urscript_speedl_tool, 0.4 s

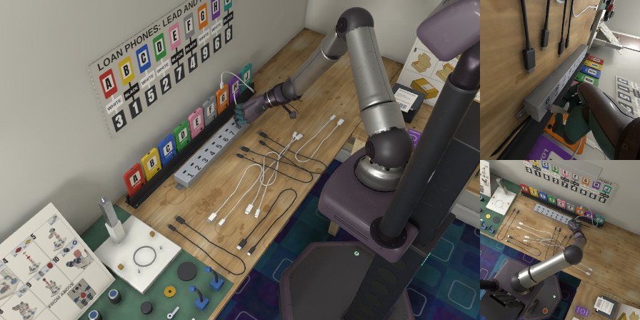R -9 1107 1173, -68 47 56, -55 19 -82, 4, tips 17 33 107, 19 59 108, 7 45 65, -10 42 57, -21 41 52. Base. Camera 1168, 0 76 65, 100 0 0

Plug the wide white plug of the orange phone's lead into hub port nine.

speedl(in_tool([0.007, -0.008, 0.003, -0.11, -0.01, 0.21]), a=5)
rq_move(255)
set_thumb([0.002, 0.005, -0.002])
set_index([-0.001, -0.002, -0.002])
set_middle([0.000, 0.000, -0.003])
set_ring([0.000, 0.000, 0.000])
set_little([0.000, 0.000, 0.000])
set_base([0.000, 0.000, 0.000])
